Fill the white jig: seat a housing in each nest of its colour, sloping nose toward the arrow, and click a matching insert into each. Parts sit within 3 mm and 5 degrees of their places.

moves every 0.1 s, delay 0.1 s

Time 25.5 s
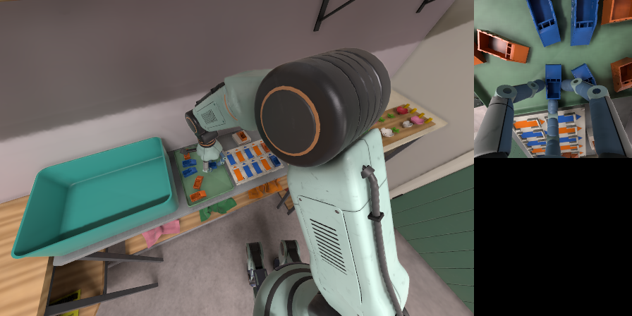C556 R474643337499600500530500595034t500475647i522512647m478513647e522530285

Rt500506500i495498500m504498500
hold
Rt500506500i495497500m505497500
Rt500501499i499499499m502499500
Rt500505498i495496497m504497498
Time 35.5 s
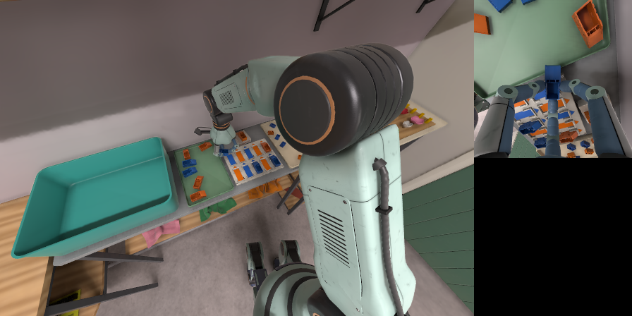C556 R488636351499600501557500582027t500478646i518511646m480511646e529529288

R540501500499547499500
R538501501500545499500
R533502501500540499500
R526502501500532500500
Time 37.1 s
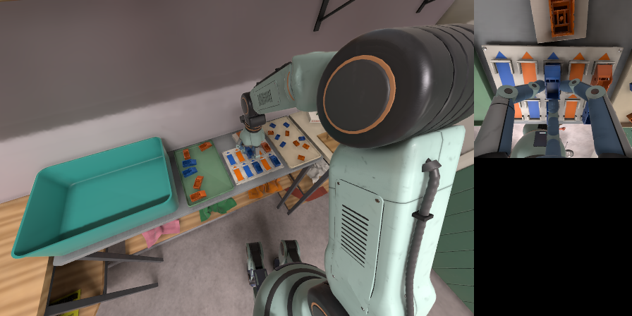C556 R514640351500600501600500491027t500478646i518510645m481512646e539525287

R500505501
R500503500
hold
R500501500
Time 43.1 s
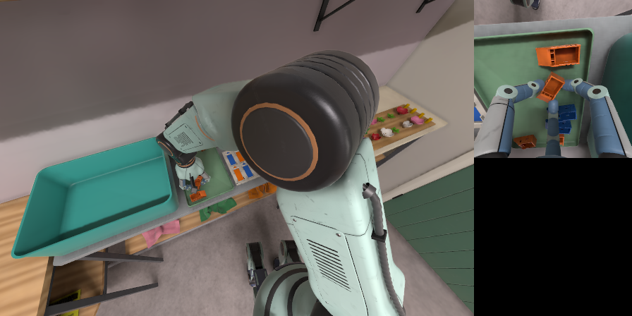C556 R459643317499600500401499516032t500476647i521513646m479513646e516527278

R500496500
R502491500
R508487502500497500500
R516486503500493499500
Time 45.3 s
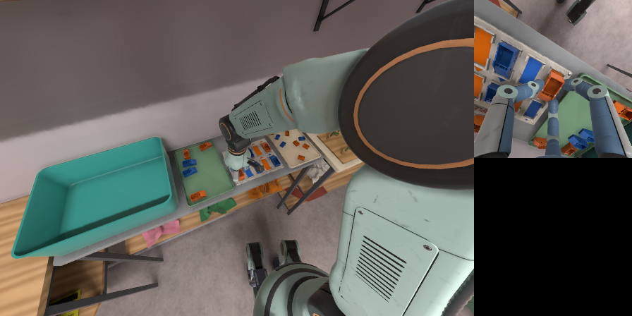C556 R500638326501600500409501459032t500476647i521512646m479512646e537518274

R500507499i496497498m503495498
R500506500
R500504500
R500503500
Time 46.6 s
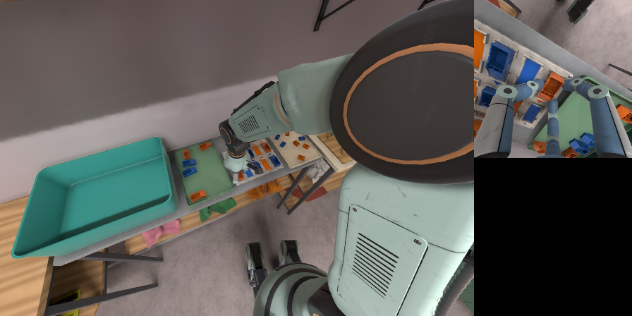C556 R500641326501600501408501460036t500474647i522513646m478513646e536518275

R500489500
R498485501t500498500i500499500m500500499
R494485502500497500500t500499499i500499500m501500500
R484489506500492500500t500500499i500500501
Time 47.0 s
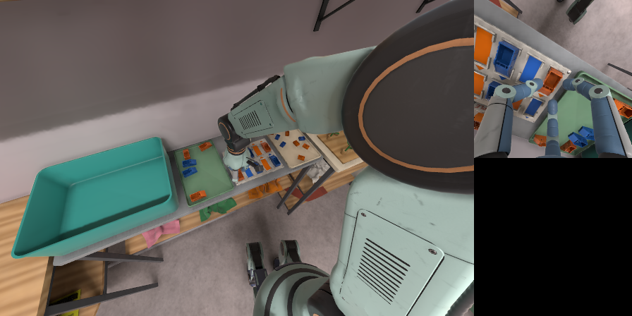C556 R499636326501600501409501460038t500472647i523513646m477513646e537517273

R473494510500486500500i500501500
R461498514500480500500m500501500
R453500516499477500500
R450501517499475501500i501500500
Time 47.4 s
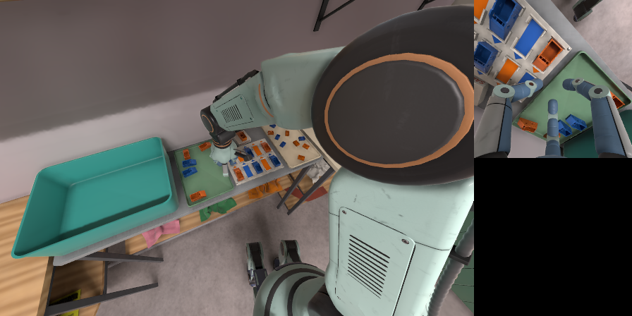C556 R486634330501600501421501439037t500473647i523513646m477513646e533519276

R451501517500475501500
R451502517500475501500
R453503516500476501500
R460505514500479501500
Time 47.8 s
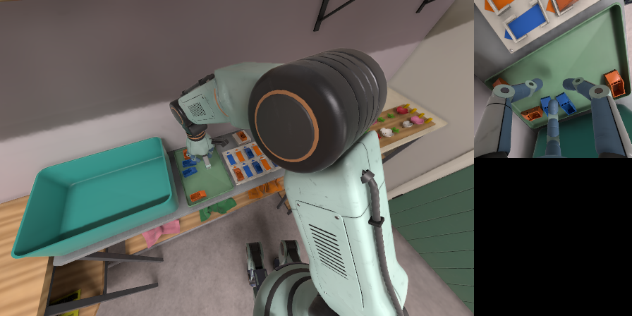C556 R464634337500600500449500414038t500473647i523513646m477514646e520529283

R469506510500484501500
R481507506500490501500
R492507503
R498504502501499500500
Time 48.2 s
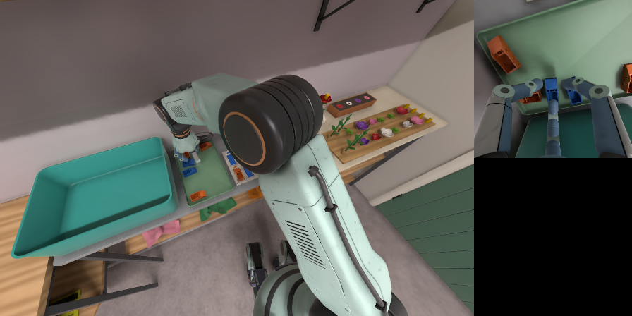C556 R453637341500600499468499405038t500473647i523513646m477514646e511538288

hold
hold
hold
hold
R499505499
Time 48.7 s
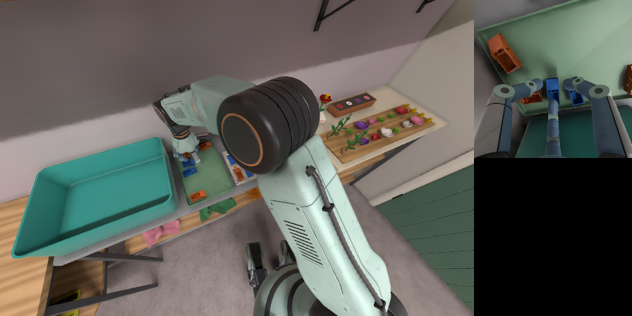C556 R452638341500600500468500405038t500473647i523513646m477514646e510539288

R498509498500500501500
R499510499
R501507500
R503504501
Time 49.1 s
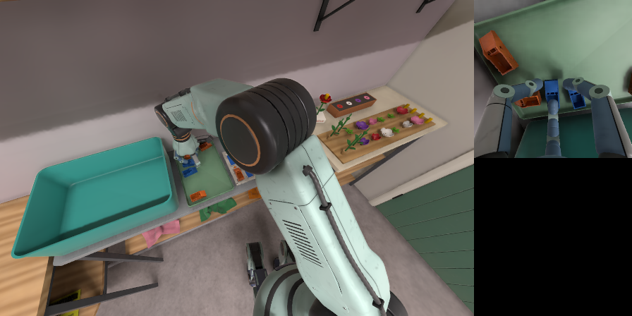C556 R452641341499600500468500405038t500473647i523513646m477514646e510540289

R505501503
R509500505
R513500505
R515500506
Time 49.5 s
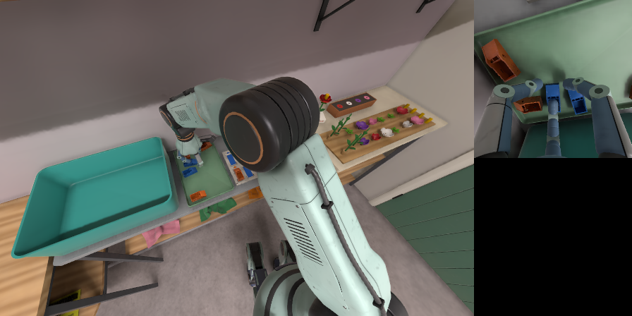C556 R455642342499600500468500405038t500473647i523513646m477514646e511539289

R514500506
R511500505
R507499503
R503498502
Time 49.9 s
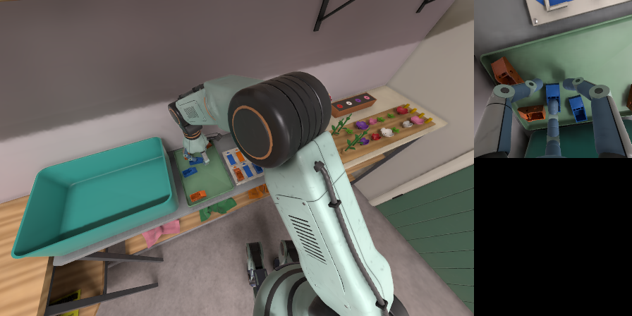C556 R460642345499600500468500405038t500473647i523513646m477514646e514538290

R501496501
R500492500
R500489500500502500500
R499488500499509500500
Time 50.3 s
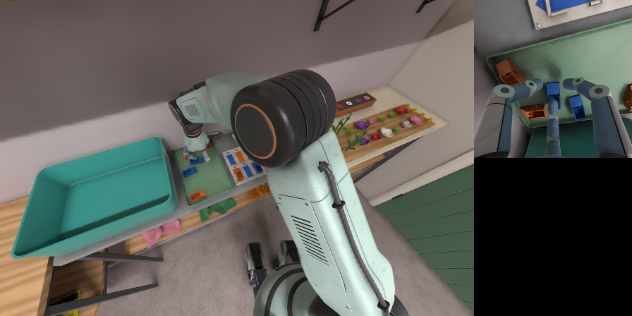C556 R461639345499600500468500405038t500473647i523513646m477514646e515537289

R497489499499516500500t500499500i502501500m498501500
R496492499500526500500
R495494499500534500500
R494496499500541500500
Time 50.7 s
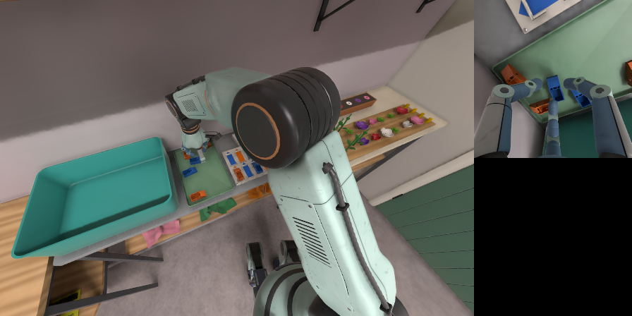C556 R460635345499600500441499419041t500472647i525514646m475514646e515536288

R493498498500543500500
R493499498500545500500
R494499498500544500500
R494500498500544500500
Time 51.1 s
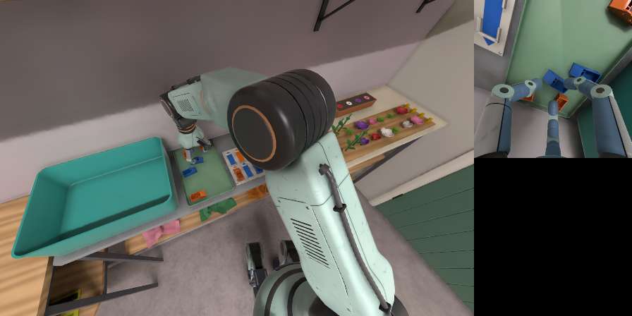C556 R457634344499600500404499471041t500472647i525514646m475515646e514536288

R493501499500544500500
R493501499500544500500
R493501499500542500500
R494502499500535501500
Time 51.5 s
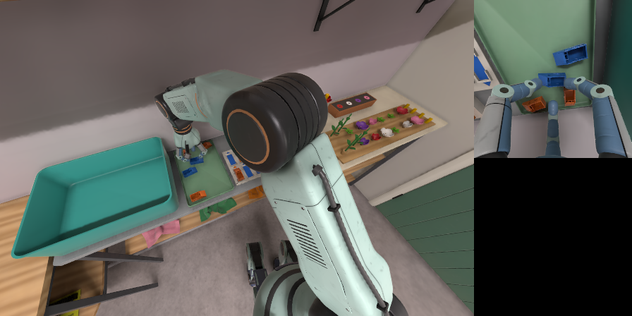C556 R454634343499600500406499535041t500472647i525514646m475515646e512537288

R495503499500528501500
R497504499500518500500
R499504500500510500500
R500502500500505500500
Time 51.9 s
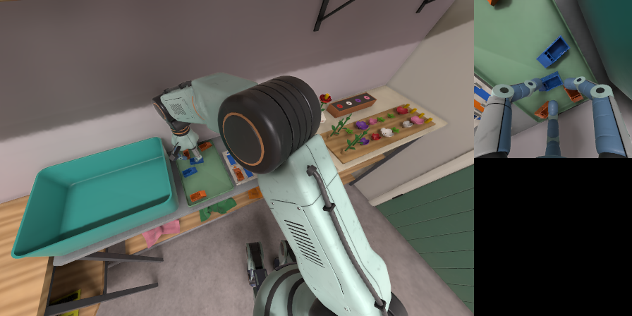C556 R452636343499600500425499566041t500472647i525514646m475515646e511538288

R500501500
hold
hold
hold
R499505499500501500500
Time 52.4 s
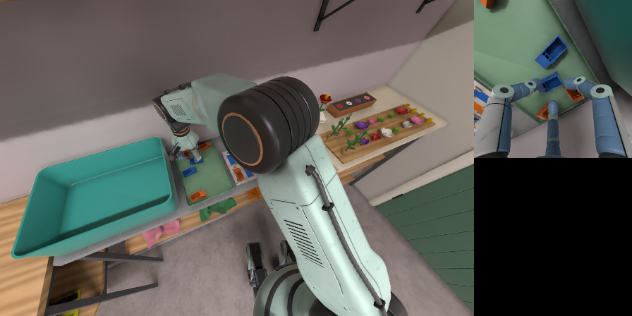C556 R452636343499600500427499569041t500472647i525514646m475515646e510539288

R498510498500502500500
R498513499
R500513500t500503500i497498500m503498500
R500510500t500503499i496498499m503498499
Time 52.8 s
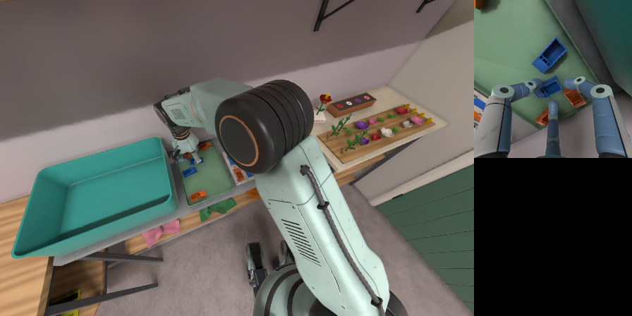C556 R452640342499600500428499570041t500472647i525514646m475515646e509540289

R500507500t500503500i497499500m503498500
Rt500503499i497498499m503498499
Rt500500501i500500501m500500501
Rt500502499i497498499m503498499
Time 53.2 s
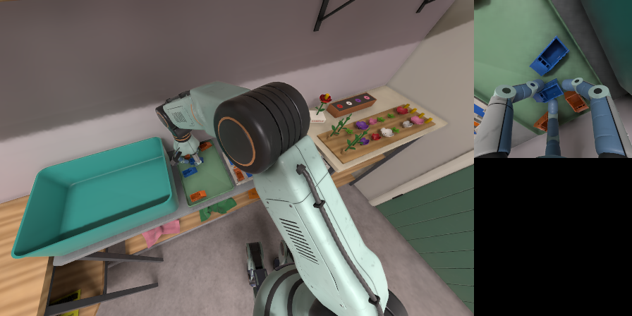C556 R452643342499600500428499570034t500475646i521512646m478513646e509541290

Rt500503501i498499501m502499501
Rt500504500i497498500m503498500
Rt500504501i497498501m503498501
Rt500505500i496498500m504498500
Rt500501500i499500500m501500500
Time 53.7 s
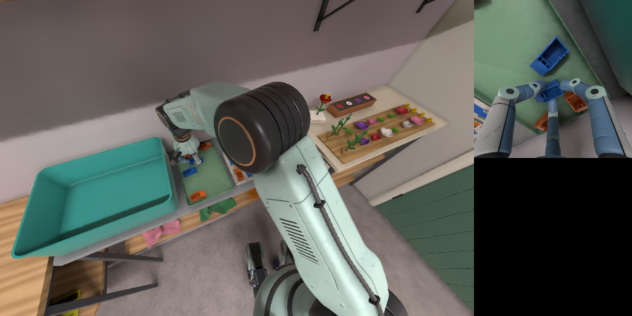C556 R452643342499600500428499570027t500479647i519511647m481511647e509541290

Rt500504498i495497498m505497498
Ri495497497m505496497
Rt500506498i493496497m507495497
hold
Ri494497498
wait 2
R501495500
R502490500500498500500
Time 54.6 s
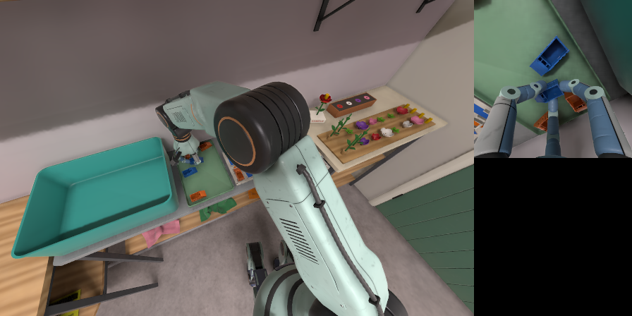C556 R452642342499600500428499570025t500480647i517510647m482511647e509541289

R508487499500491500500
R516487499500482500500
R525489500500471500500
R532494500500464500500
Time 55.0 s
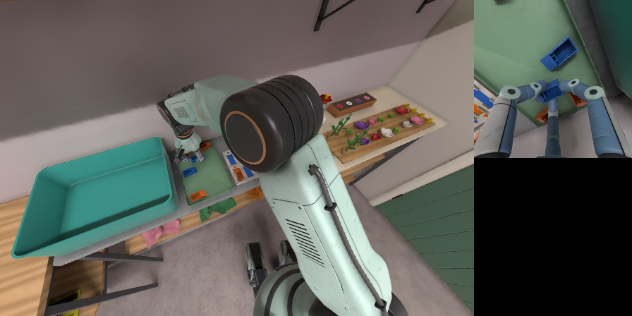C556 R455638342499600500419499559025t500480647i517510647m482511647e512537288

R536496499500459499500
R539497499500455499500
R539499499500454499500
R539500500499454499500
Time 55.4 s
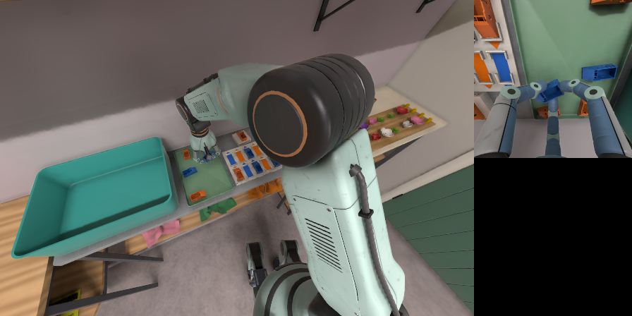C556 R470636342499600501400499503025t500480647i517510647m482511647e521530286

R537500500500455499500
R535501499500458499500
R531502499500463499500
R525503499500470499500
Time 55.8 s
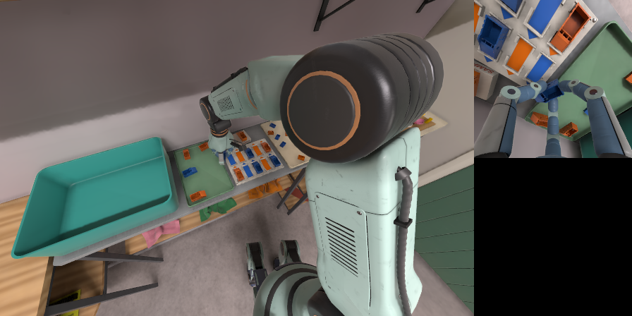C556 R488636342499600500423500436025t500480647i517510647m482511647e531525283

R516504500500480499500
R509504500500489499500
R504503500
R501501500500499500500
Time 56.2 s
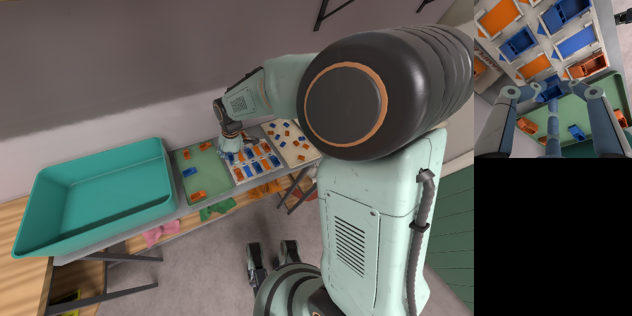C556 R494637342500600500442500419025t500480647i517510647m482511647e532524283

hold
hold
hold
R500504500500499499500
R500507501
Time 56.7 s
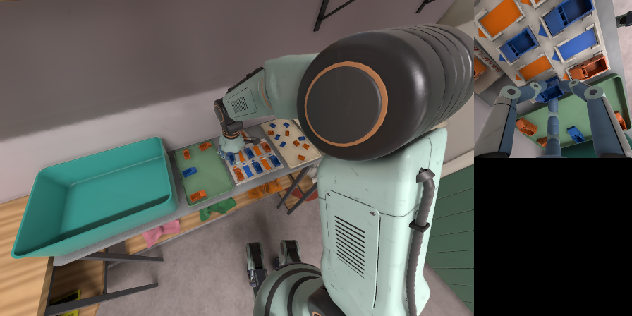C556 R495638342500600501443500418025t500480647i517510647m482511647e532524283

R499507501
R500506500
R500504500
R500503500
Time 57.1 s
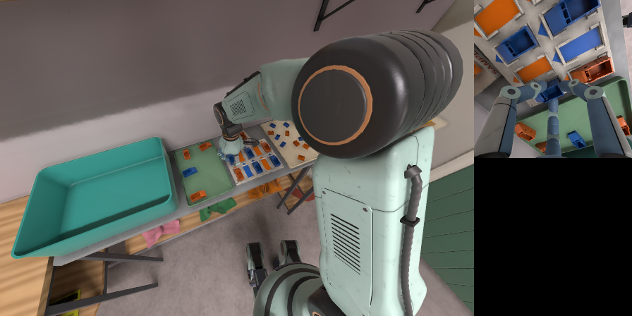C556 R495641343501600500443501418025t500480647i517510647m482511647e531525285

hold
hold
hold
R500501500t500503499i497498499m503498499
R500502500t500501500i499500500m501500500
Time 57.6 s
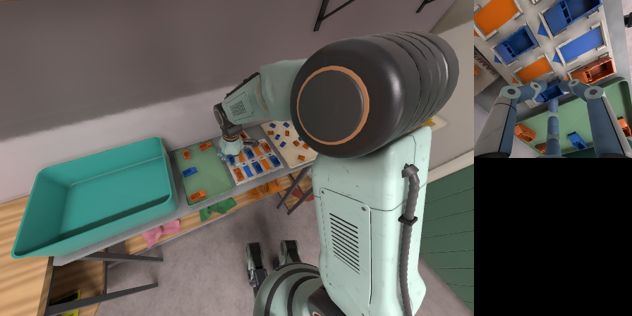C556 R494641343501600501443501418025t500480647i518510647m482511647e531526285

R500500500t500498500i502501500m498501500
R500497500t500496500i504502500m496502500
R500494500
R500490500t500497500i502501500m498501500
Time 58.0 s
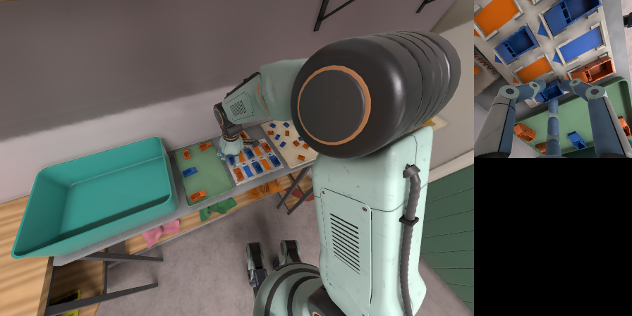C556 R494641343501600501443501418031t500477647i520512647m479512647e531526285

R498487499500498500500m500499500
R494486498500496500500t500495500i504502500m497502500
R485490495500489500500t500493500i506503500m495503500
R474495492500481500500t500494499
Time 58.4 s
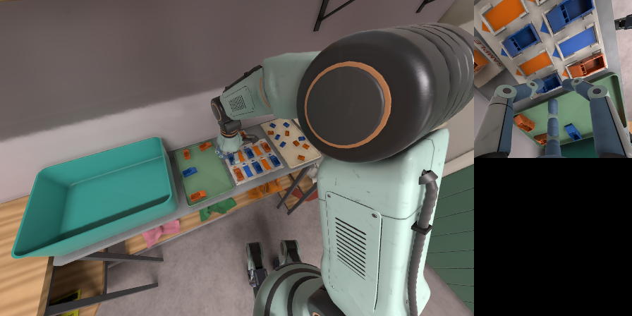C556 R491635341501600501450501413040t500471647i524514647m476514647e531524282

R463498489500473500500
R457499487499468500500
R453500485499466500500
R452500484500466501500
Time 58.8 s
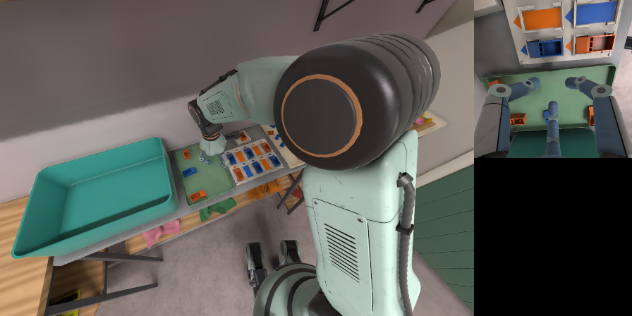C556 R476634337501600500487501401047t500468646i527515647m473516647e526525282

R453500485500466501500
R456501486499467501500
R464503488499473501500
R472503491500479501500
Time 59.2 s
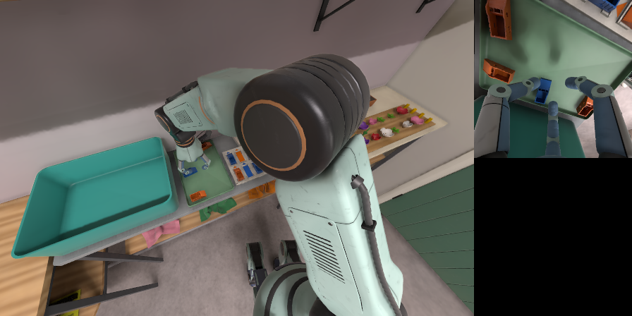C556 R457635330500600500536500407047t500468646i527515647m473516647e516530281

R482504494500486501500
R490504497500493500500
R496503499
hold
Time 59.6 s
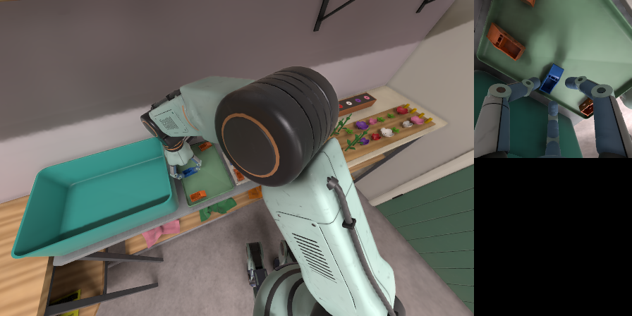C556 R450636327500600500552500415047t500468646i527515647m473516647e511533281

R501500500500500501500
hold
hold
hold
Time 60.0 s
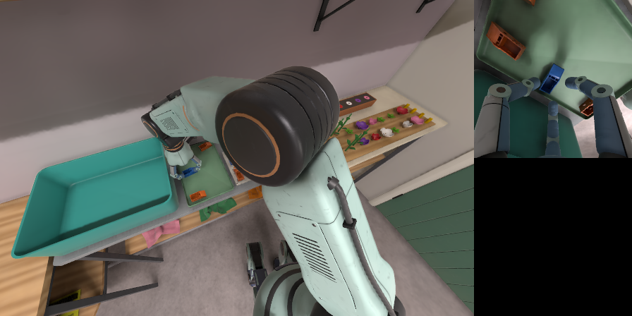C556 R450636327499600500552501415047t500468646i527515647m473516647e511532281

R499505500
R500510500
R500513500500500499500
R500514500t500504501i497499500m503498500
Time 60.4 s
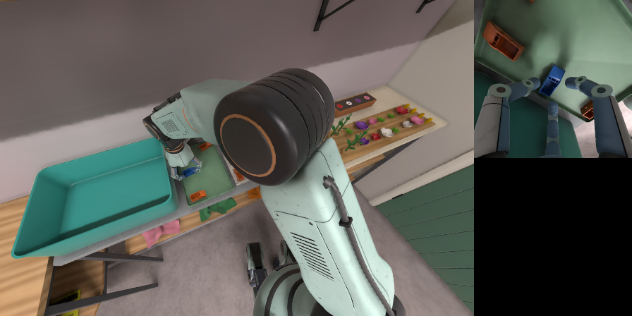C556 R450639327499600500552500415047t500468646i527515647m473516647e511533282

R500511500500500500500t500503499i495497498m505497498
R500506500t500503500i498499500m502499500
Rt500503499i496497499m504498499
Rt500499501i501500501m499500501
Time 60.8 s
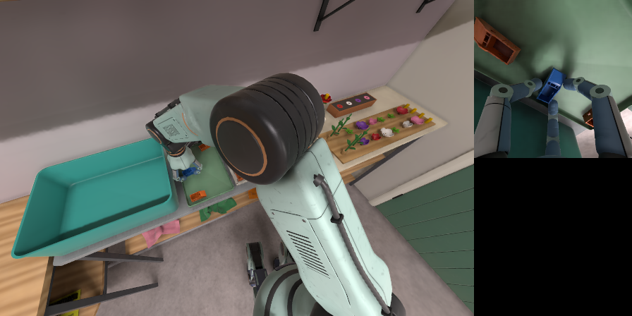C556 R450643327500600500552500415040t500471646i524514646m476514646e509535283

Rt500500501
hold
Rt500505500i496498500m504498500
Rt500506500
Rt500506500i495497500m505497500
Rt500501500i499500500m505497500
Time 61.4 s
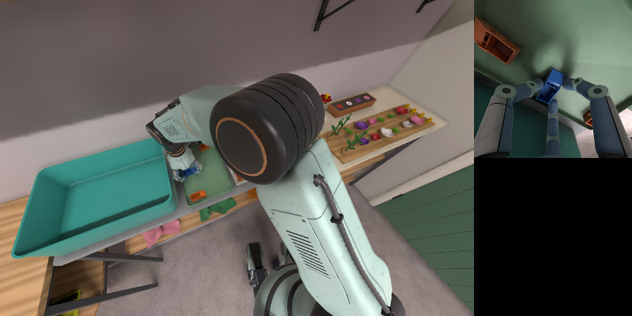C556 R450643327500600500552500415034t500475648i522513647m478513647e509535283

Rt500500499m505497499
R500501500i500500499m506496499
Rm506496499
Rm506496499
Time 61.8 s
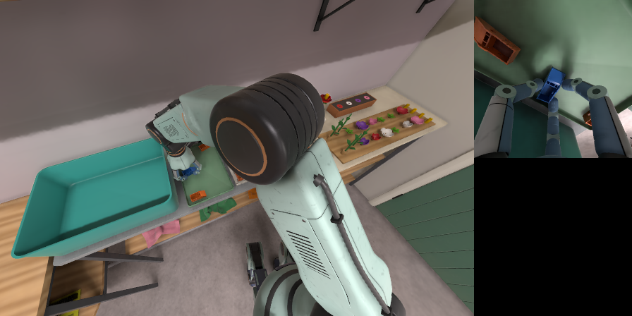C556 R450643327500600500552500415033t500474647i521513647m481512647e509535283

Rm506496499
Rm506495499
Rm507495499
hold
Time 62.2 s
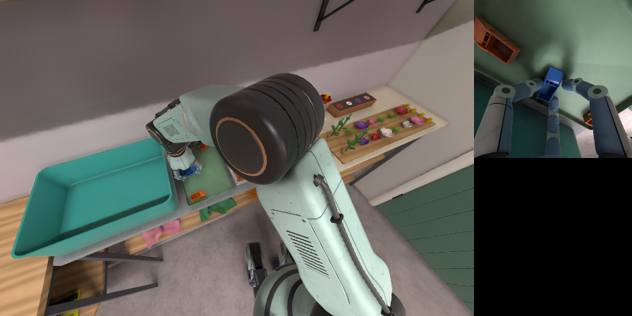C556 R450643327500600500552500415032t500473647i521513646m483511648e509535283

Rt500502499m508494498
Rm508494498
Rm508493498
Rt500503499m508493498
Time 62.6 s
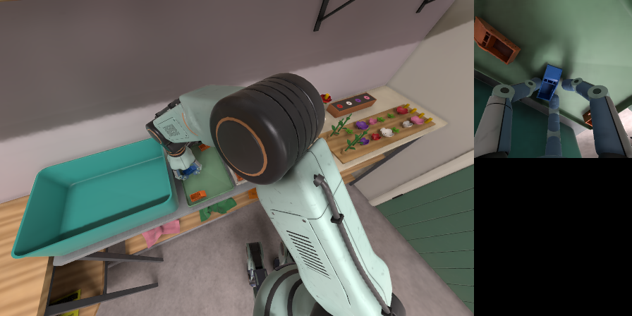C556 R450643327499600500552500415031t500471648i521513646m487510649e509535283

Rt500503499m508493498
Rt500503499m508492497
Rt500506498i497498499m507493495
Rt500509497i494496498m508492494
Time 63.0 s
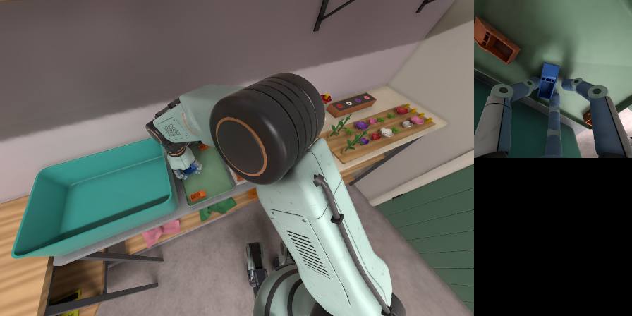C556 R450643327499600500552500415030t500468648i521513646m491509649e509535283

Ri495497498
hold
hold
R500494500
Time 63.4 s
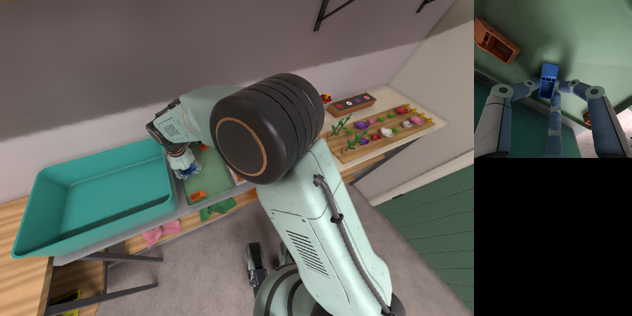C556 R450643327500600500552500415025t500470647i516510644m493510648e509535283

R501488500500502500500
R504484500500510500500
R508483500500518500500
R514485501500529500500
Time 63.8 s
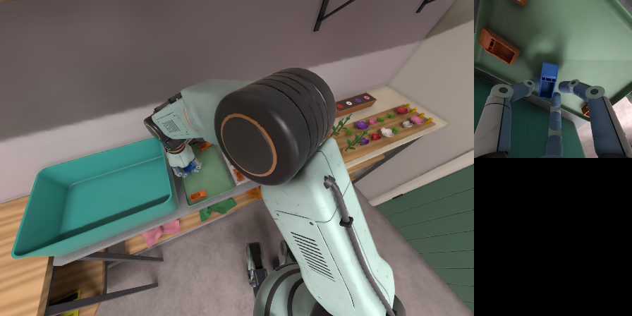C556 R451638327500600500543500410025t500470647i516509644m493510648e511533282

R518489501501539500500
R520493500501545500500
R521495500501548500500
R522496500501549500500
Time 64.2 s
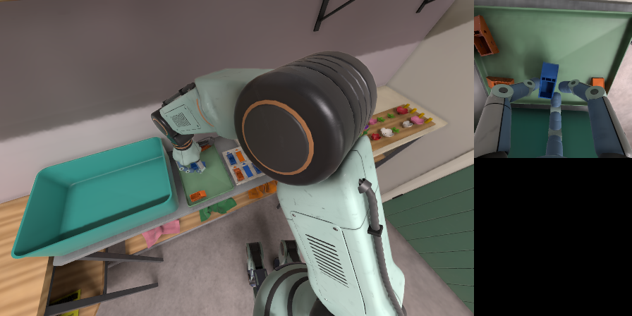C556 R459634328500600501485501401025t500470647i516509644m493510648e516528280

R522497500501548501500
R521498500501547501500
R521498500501548501500
R522499500501549501500
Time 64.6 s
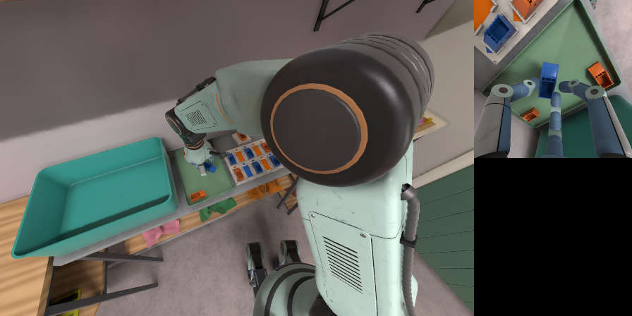C556 R470632328500600503418501443025t500470647i516509644m493510648e524523277

R521499500501548501500
R520499500501548501500
R521499500501549502500
R521499500501548502500
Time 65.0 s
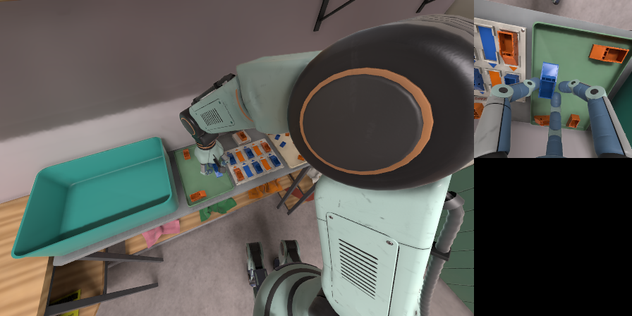C556 R477632328500600504400500503025t500470647i516509644m493510648e528521276

R522499500501549502500
R521500500501549502500
R521500501501548502500
R521500501501548502500
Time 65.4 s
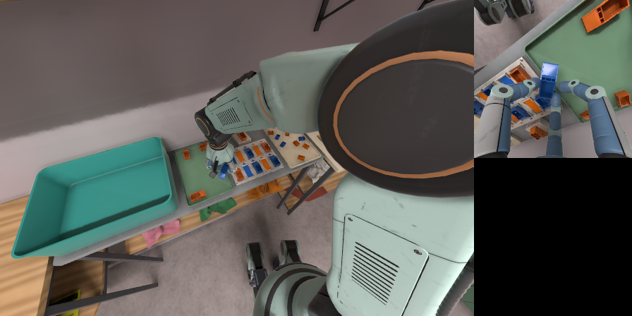C556 R487632328500600505427496568025t500470647i516510644m493510648e533518273

R521500500501549502500
R520501500502548503500
R521501501502548503500
R521501501501548503500
